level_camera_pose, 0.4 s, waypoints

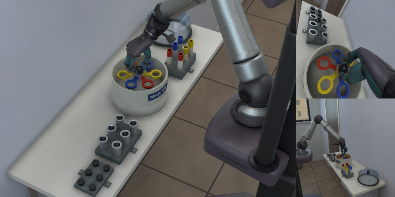R -38 1213 1378, 0 100 0, -90 0 -43, 23, tips 15 27 124, 24 64 125, 6 65 125, -10 41 57, -21 41 52. Base. Camera 1365, 0 71 71, 100 0 0
R490803594500600500410500457023t500500500i500500500m500500500r500500500l500500500 B500500500

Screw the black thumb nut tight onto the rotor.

R491803595500600500401500488008t503522493i499491497m499488495r500501499
